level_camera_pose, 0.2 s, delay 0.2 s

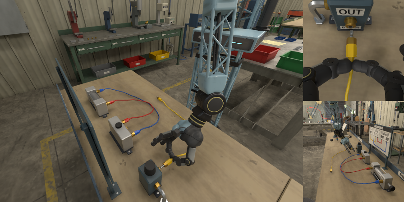R 82 534 320, -44 85 -29, -55 -1 83, 0, tips 0 -14 159, 30 95 176, 0 6 162, -30 94 176. Base. Camera 1439, 0 60 80, 100 1 0
R521634330456585471445499583000t500500500i500500500m500500500r500500500 B500500500

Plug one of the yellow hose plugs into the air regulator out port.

R520633329456585471443499582000t500515491i500493503m500477484r500494503
